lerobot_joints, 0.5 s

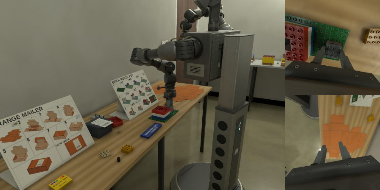R joints 137 35 -114 126 -72 33 57, 419 -238 399, 0 0 -100, 86 51 0, 40. L joints 82 4 -121 125 -68 -25 43, 305 90 46, 0 0 -100, 24 -97 0, 47. Torso joints 763. Base. Camera -629 1229 633, 69 -64 -32, -69 -73 -3
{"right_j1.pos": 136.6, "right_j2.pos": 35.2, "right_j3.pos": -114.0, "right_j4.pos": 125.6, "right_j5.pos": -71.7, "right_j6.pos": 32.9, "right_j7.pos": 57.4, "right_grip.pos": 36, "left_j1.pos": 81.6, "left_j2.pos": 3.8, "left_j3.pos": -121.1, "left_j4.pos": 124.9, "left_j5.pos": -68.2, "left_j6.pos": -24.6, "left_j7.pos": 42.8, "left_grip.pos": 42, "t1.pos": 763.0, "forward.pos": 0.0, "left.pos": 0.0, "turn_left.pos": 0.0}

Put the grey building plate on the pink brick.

{"right_j1.pos": 136.6, "right_j2.pos": 35.1, "right_j3.pos": -114.0, "right_j4.pos": 125.5, "right_j5.pos": -71.7, "right_j6.pos": 32.9, "right_j7.pos": 57.3, "right_grip.pos": 36, "left_j1.pos": 80.6, "left_j2.pos": 4.0, "left_j3.pos": -121.4, "left_j4.pos": 123.8, "left_j5.pos": -67.7, "left_j6.pos": -25.3, "left_j7.pos": 41.7, "left_grip.pos": 34, "t1.pos": 762.8, "forward.pos": 0.1, "left.pos": 0.0, "turn_left.pos": 0.0}
